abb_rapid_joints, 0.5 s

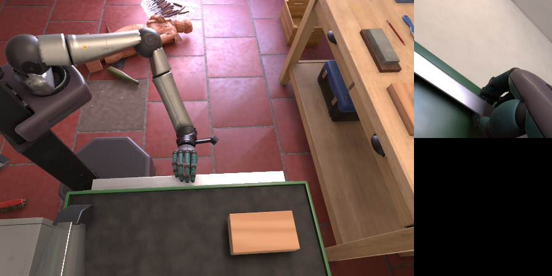R joints 25 100 -49 77 117 -78 -22, 150 -560 912, -72 -69 -10, -6 -7 100, 14, tips 16 39 123, 21 68 125, 5 68 125, -12 68 122, -27 67 109. Torso joints 700. Camera -32 -760 1672, 38 30 -88, 67 -75 3
MoveAbsJ [25.4,100.0,-49.0,77.2,116.6,-78.1,-21.7], vmax, fine, tool0;
g_MoveTo 14.1;
Set_thumb [16.4,38.9,122.8];
Set_index [21.5,67.8,124.9];
Set_middle [4.6,68.3,124.7];
Set_ring [-12.2,67.9,121.6];
Set_little [-27.0,66.6,108.8];
Set_torso [700.2];

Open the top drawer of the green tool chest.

MoveAbsJ [15.7,93.8,-43.7,81.9,120.9,-81.4,-25.4], vmax, fine, tool0;
g_MoveTo 0.0;
Set_thumb [20.5,72.1,103.2];
Set_index [20.3,46.8,117.8];
Set_middle [4.0,58.1,121.7];
Set_ring [-12.5,61.9,120.0];
Set_little [-27.5,64.2,109.3];
Set_torso [698.5];
